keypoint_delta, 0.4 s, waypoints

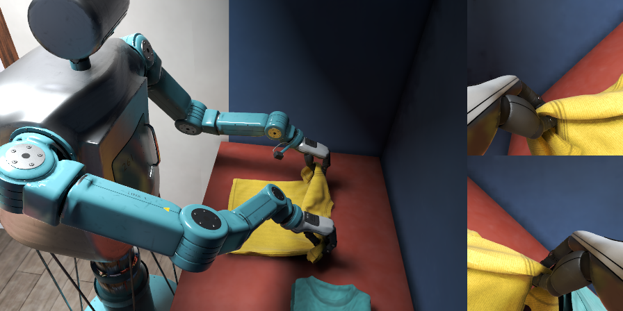R 245 815 626, 27 96 -4, 95 -28 -14, 0, tips 17 39 124, 21 53 126, 3 47 125. L 289 814 917, 27 96 -4, -95 28 14, 0, tips 19 -44 123, 23 -55 127, 5 -42 122. Base. Camera 886, 1 63 78, 100 -1 0

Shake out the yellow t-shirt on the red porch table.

R506506499495502500495503500t504538480i497471484m503489493 L506506499495501502495502502t502467481i495533483m500506496 B500500500
